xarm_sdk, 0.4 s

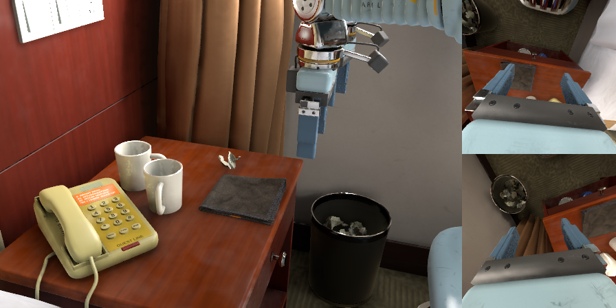R 448 -284 685, -1 0 -100, 16 99 0, 86. L 451 7 701, 0 0 -100, 0 100 0, 94. Camera 364 702 1007, 28 -85 -44, -95 -32 1
right.set_servo_cartesian([448.1, -284.4, 684.7, -179.7, -0.4, 170.8])
right.set_gripper_position(778)
left.set_servo_cartesian([451.3, 7.4, 700.7, 179.9, -0.1, 180.0])
left.set_gripper_position(850)

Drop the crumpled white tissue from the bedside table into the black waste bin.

right.set_servo_cartesian([539.5, -246.0, 661.6, -179.8, 0.1, 161.6])
left.set_servo_cartesian([450.9, 7.3, 701.0, 180.0, -0.1, 180.0])
